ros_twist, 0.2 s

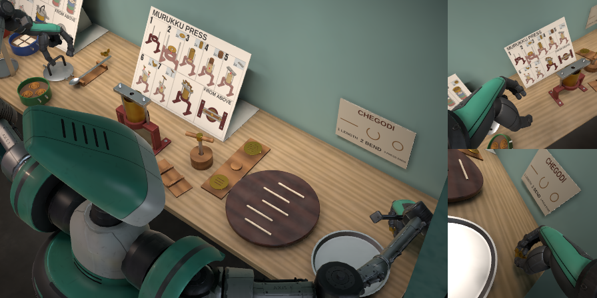R 646 -407 59, -1 0 -100, 81 59 -1, 9, tips 16 32 125, 25 56 125, 6 57 125, -10 42 56, -22 42 51. L 437 649 275, -4 -29 -96, -100 9 1, 44, tips 15 -17 124, 23 -76 125, 6 -76 125, -10 -40 66, -21 -39 60. Base. Camera -354 -695 1445, 50 45 -74, 63 -77 -4

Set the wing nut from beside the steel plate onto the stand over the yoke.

right_twist: {linear: {x: -0.013, y: 0.010, z: 0.149}, angular: {x: 0.00, y: 0.00, z: -0.04}}
right_gripper: {position: 0.000}
right_thumb: {thumb_x: 0.000, thumb_y: 0.000, thumb_z: 0.000}
right_index: {index_x: 0.000, index_y: 0.000, index_z: 0.000}
right_middle: {middle_x: 0.000, middle_y: 0.000, middle_z: 0.000}
right_ring: {ring_x: 0.000, ring_y: 0.000, ring_z: 0.000}
right_little: {little_x: 0.000, little_y: 0.000, little_z: 0.000}
left_twist: {linear: {x: 0.000, y: 0.000, z: 0.000}, angular: {x: 0.00, y: 0.00, z: 0.00}}
left_gripper: {position: 0.044}
left_thumb: {thumb_x: 0.000, thumb_y: 0.000, thumb_z: 0.000}
left_index: {index_x: 0.000, index_y: 0.000, index_z: 0.000}
left_middle: {middle_x: 0.000, middle_y: 0.000, middle_z: 0.000}
left_ring: {ring_x: 0.000, ring_y: 0.000, ring_z: 0.000}
left_little: {little_x: 0.000, little_y: 0.000, little_z: 0.000}
cmd_vel: {linear: {x: 0.000, y: 0.000}, angular: {z: 0.00}}
